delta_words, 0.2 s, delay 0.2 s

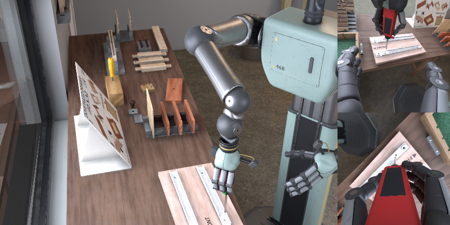R 172 1012 1127, 3 100 3, -45 4 -89, 37, tips 0 -25 144, 23 24 147, 0 30 146, -23 27 146. L 366 954 1113, -86 47 19, 16 -12 98, 126, tips 0 76 145, 23 -74 147, 0 -74 147, -23 -74 147. Base. Camera 1204, -1 55 84, 100 2 0

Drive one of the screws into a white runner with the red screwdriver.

R down 12 near 2 tipaway 0 close 15t500530486i500478492m500494499r500479493 L right 0 tipaway 0 B500500500
